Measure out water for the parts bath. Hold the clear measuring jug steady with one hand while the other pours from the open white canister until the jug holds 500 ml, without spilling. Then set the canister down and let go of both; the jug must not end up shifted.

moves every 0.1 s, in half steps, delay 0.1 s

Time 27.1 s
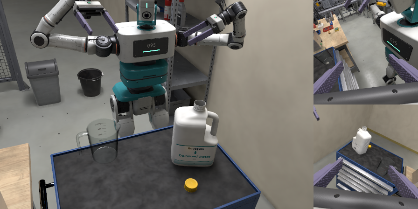C534 R449604540557548433430486430128e361627574 L543614557415551491494508599128e620633612

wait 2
Re498500516
Re495500526
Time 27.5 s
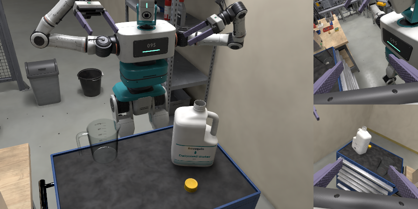C534 R449604540557548433430486430128e361627575 L543614557415551491494508599128e620633612

R498496498500500498500e496504520
R496488486500498494500
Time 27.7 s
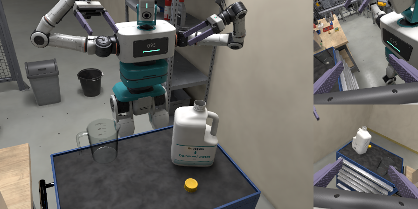C534 R449604540557548433430486430128e360627577 L543614557415551491494508599128e620633612

R491476470500498486500
R483462446503498476500
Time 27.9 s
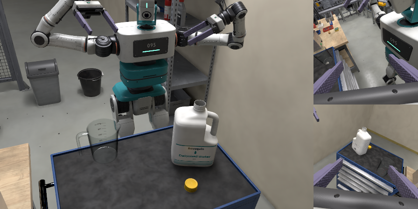C534 R448602538559546434430488430128e360629574 L543614557415551491494508599128e620633612

R480452423505496470500
R484454408507496468500
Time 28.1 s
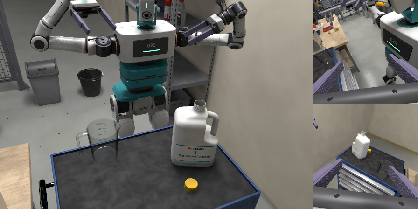C534 R447599533563543435430494429128e361631569 L543614557415551491494508599128e620633612

R490464400509498470500
R501476394511500474500
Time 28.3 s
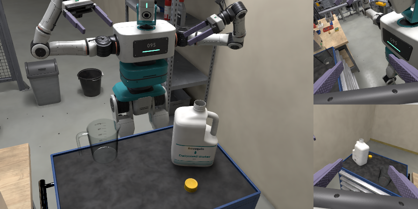C534 R445593521570535438432507427128e369638549 L543614557415551491494508599128e620633612

R511484394511500478500
R523494397510500484500
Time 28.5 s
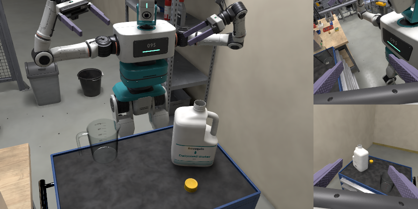C534 R445591512573532440433514427128e371640545 L543614557415551491494508599128e620633612

R535502399512500488500
R548506403514500490500
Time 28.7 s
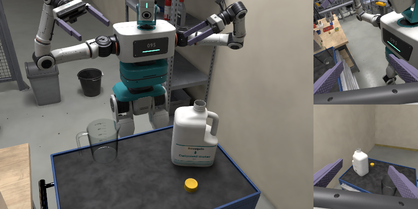C534 R447590501575531442435522427128e373641542 L543614557415551491494508599128e620633612

R558512409512502494500
R568518418512502498500
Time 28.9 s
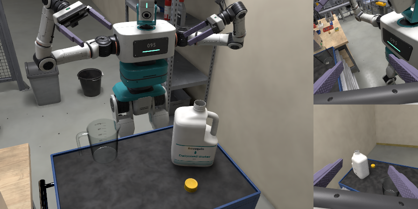C534 R452591490577531444436528428128e377641538 L543614557415551491494508599128e620633612

R576520426510500500500
R584524434510500504500
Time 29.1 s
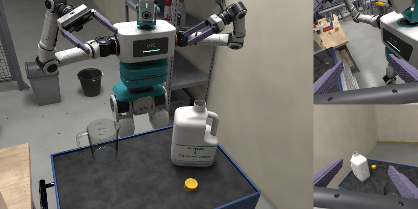C534 R460593481577534445436532430128e383640531 L543614557415551491494508599128e620633612

R588526440508500508500
R593526450506500510500
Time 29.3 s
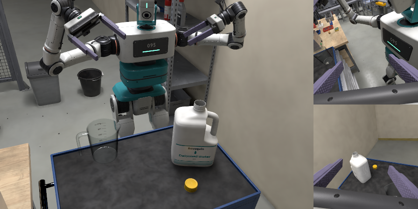C534 R469596474576537447436533431128e390639525 L543614557415551491494508599128e620633612

R595528460504502512500
R597528468504502514500
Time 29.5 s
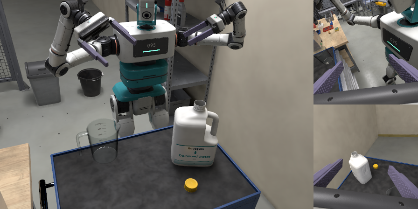C534 R479599468575542449435533432128e398637520 L543614557415551491494508599128e620633612

R601528474502502516500
R602528483500502518500
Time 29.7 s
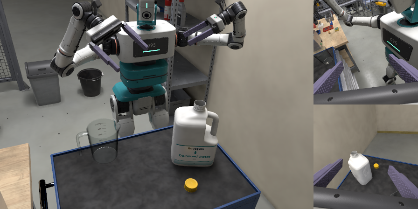C534 R489602465572547449433530432128e406635516 L543614557415551491494508599128e620633612

R602526491496502520500
R602524497493502522500
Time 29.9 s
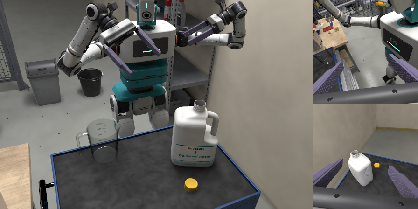C534 R501605463568552449430525433128e415632514 L543614557415551491494508599128e620633612

R600522502491504524500
R594520508489504522500
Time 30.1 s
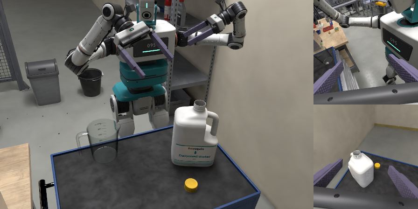C534 R512608462563557447428518433128e424628512 L543614557415551491494508599128e620633612

R580516514490502520500
R554510511492502514500
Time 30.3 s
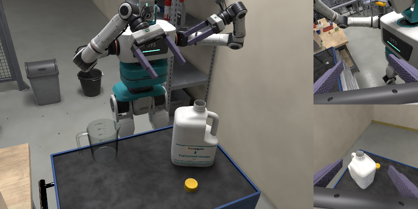C534 R524611464556561444426507433128e437623512 L543614557415551491494508599128e620633612

R532504507494502508500
R514502502496500504500
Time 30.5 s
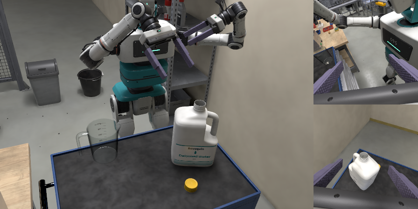C534 R529612465553562442425501434128e441621513 L543614557415551491494508599128e620633612

hold
hold
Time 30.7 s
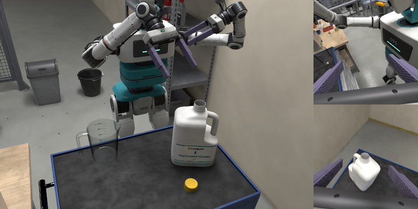C534 R530612465552562441425500434128e441621513 L543614557415551491494508599128e620633612

R504508496500500498460
R512518490500500500460
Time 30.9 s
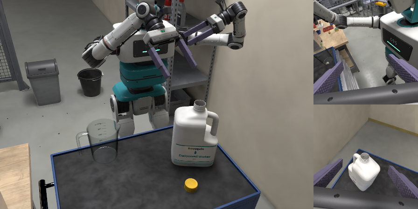C534 R530612465552562441425499434128e441621513 L543614557415551491494508599128e620633612

R523532477500500500460
R531542467
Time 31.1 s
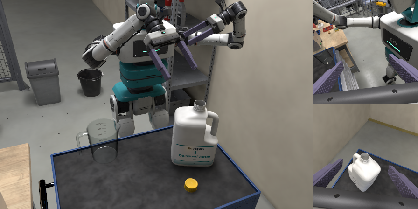C534 R532613464552562441425500434128e442622513 L543614557415551491494508599128e620633612

R535548459500498500460
R539548457500498500481
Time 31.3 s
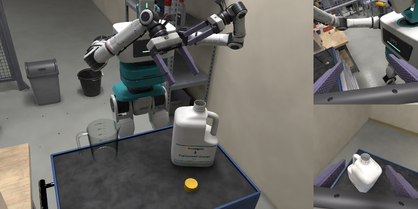C534 R535618460552562441425500434102e443624512 L543614557415551491494508599128e620633612

R541548455
R537544457
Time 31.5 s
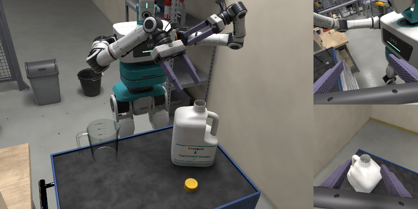C534 R539623456552562442426500433083e446627512 L543614557415551491494508599128e620633612

R531538463
R525530471
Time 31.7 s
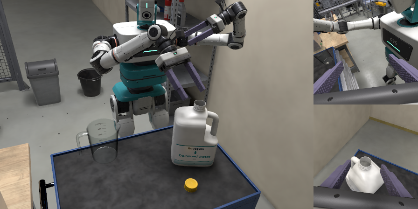C534 R543628451552562442426500433083e450628513 L543614557415551491494508599128e620633612

R521522477
R516518482
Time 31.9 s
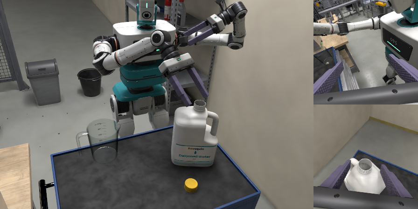C534 R546632447552562442425500433083e452629513 L543614557415551491494508599128e620633612

R510514488
R506508494
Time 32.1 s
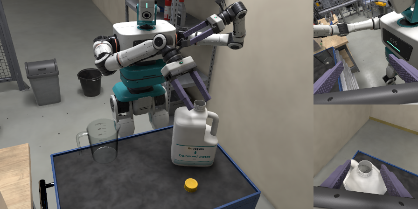C534 R548634445552562441425500433083e454630513 L543614557415551491494508599128e620633612

hold
R502500498
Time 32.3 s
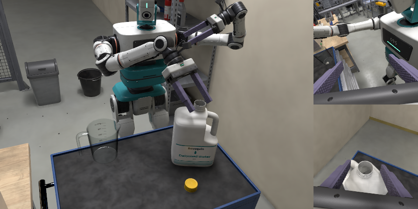C534 R549635445552562441426500433083e455630513 L543614557415551491494508599128e620633612

hold
R500500500
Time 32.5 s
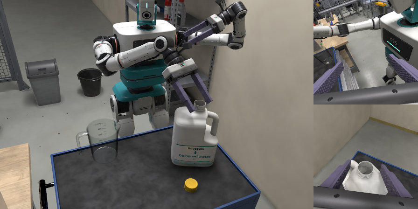C534 R549635444552562441425500433083e455630513 L543614557415551491494508599128e620633612

R498500500500500500460
R498500500500500500460
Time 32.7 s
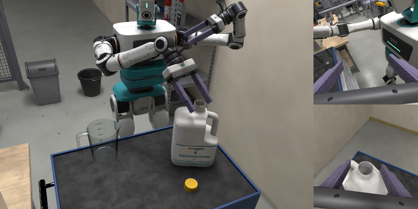C534 R549635445552562441426500433083e455630513 L543614557415551491494508599128e620633612

R500500500500500500460
hold
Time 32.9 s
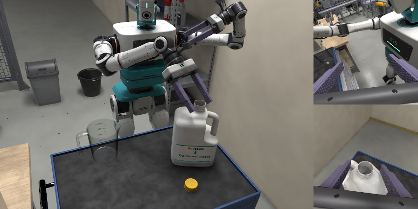C534 R549635445552562441426500433075e455630513 L543614557415551491494508599128e620633612

R500500500500500500460
R500500500500500500460
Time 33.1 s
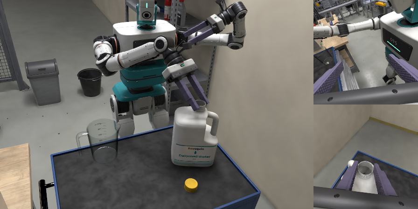C534 R549635445552562441425500433043e455630513 L543614557415551491494508599128e620633612

R500500500500500500460
R500500500500500500460
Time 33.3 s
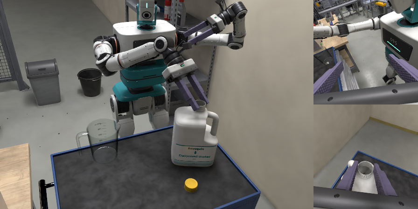C534 R549635445552562441426500433041e455630513 L543614557415551491494508599128e620633612

R498500498500502500490
R498500498500502500490
R500500500500500500490
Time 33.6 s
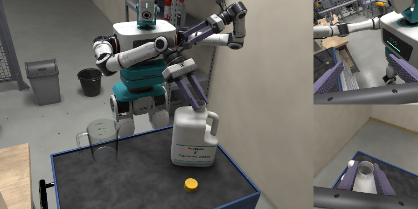C534 R549635445552562441425500434041e455630513 L543614557415551491494508599128e620633612

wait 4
R498486500500498500500
R496472504500494500500
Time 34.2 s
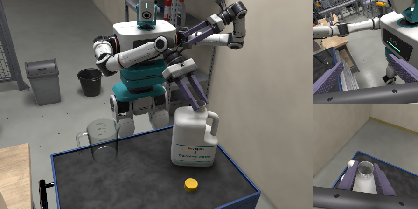C534 R549635445552562442426500433041e455630513 L543615557415551491494508599128e620633612

R490462512500482500500
R485456524498472498500
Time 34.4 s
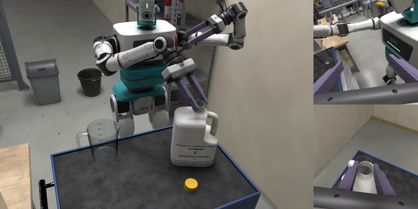C534 R549635444554563444428500431041e455630513 L543615556415551491494508600128e620633612

R481460534496466496500
R479468537496466496500e464514491
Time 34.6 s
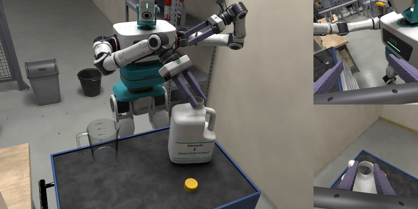C534 R547631447560564451437500422041e453629513 L543614557415551491494508599128e620633612

R477480537496466496500
R477486539498464498500
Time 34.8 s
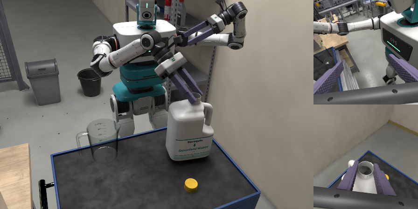C534 R544630451568563462451500413041e447631512 L543615557415551491494508599128e620633612

R477488541498464496500
R477490543498466496500
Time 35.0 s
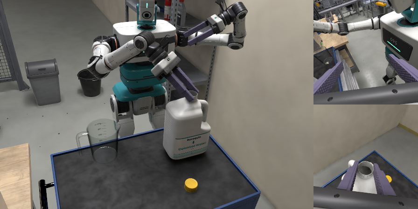C534 R542630456573563472464501407041e445633511 L543615557415551491494508599128e621633612

R477500543498468498500
R477508543498470498500
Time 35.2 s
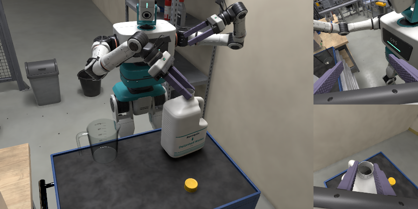C534 R540631459575562479473500404041e443634511 L543615557415551491494508599128e621633612

R483514530500480498500
R492512516
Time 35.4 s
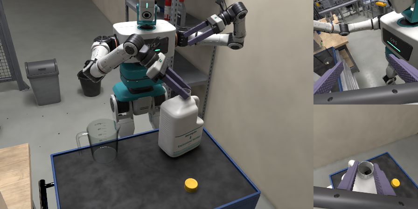C534 R538633463577563487483500401041e441636511 L543615557415551491494508599128e621633612

R498504506498498498500
R498500504
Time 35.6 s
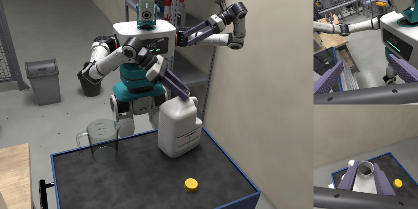C534 R537635464577562488485500401041e439639510 L543614557415551491494508599128e621633612

hold
hold
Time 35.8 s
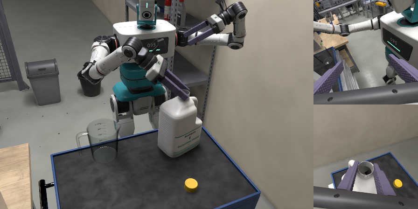C534 R537635464577562488485500401041e439639510 L543614557415551491494508599128e621633612

hold
R498492502
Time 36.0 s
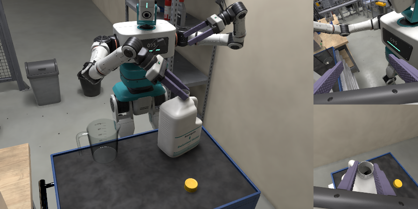C534 R537635464577562488485500401041e439639510 L543615557415551491494508599128e621633612

hold
hold
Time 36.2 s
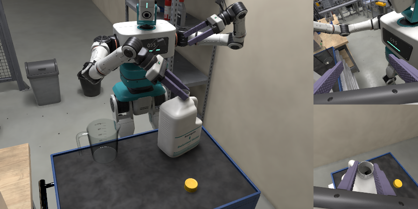C534 R537635464577562488485500401041e439639510 L543615557415551491494508599128e621633612

hold
R496490502500500500500
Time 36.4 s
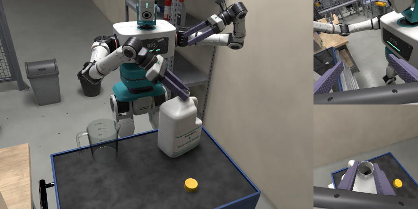C534 R537635464577562488485500401041e439638510 L543615557415551491494508599128e621633612

hold
hold
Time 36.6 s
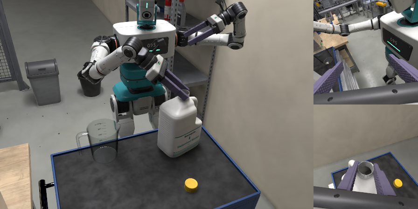C534 R537635464577563489485500401041e439638510 L543615557415551491494508599128e621633612

R498490504
hold
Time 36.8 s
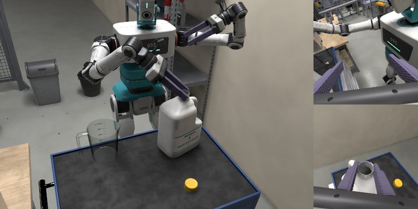C534 R537635464577563489485500401041e439638510 L543615557415551491494508599128e621633612

R496490502
hold
